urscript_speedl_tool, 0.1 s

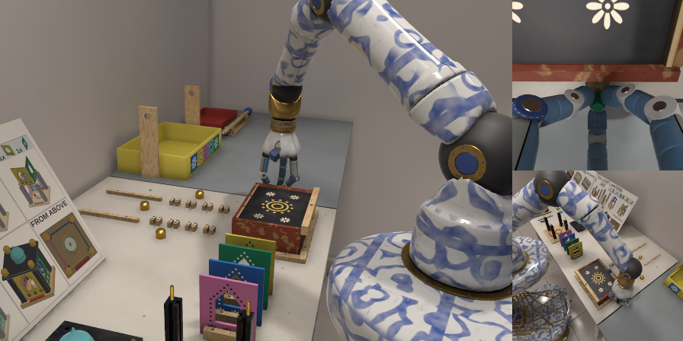R 76 445 1035, 0 100 1, -72 -1 69, 10, tips 0 -12 146, 10 6 146, -13 7 146. Base. Camera 1273, 2 36 93, 100 -4 0

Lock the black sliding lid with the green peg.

speedl(in_tool([0.000, 0.000, 0.000, 0.00, 0.00, 0.00]), a=5)
rq_move(255)
set_thumb([0.000, 0.000, 0.000])
set_index([0.000, 0.000, 0.000])
set_middle([0.000, 0.000, 0.000])
set_base([0.000, 0.000, 0.00])
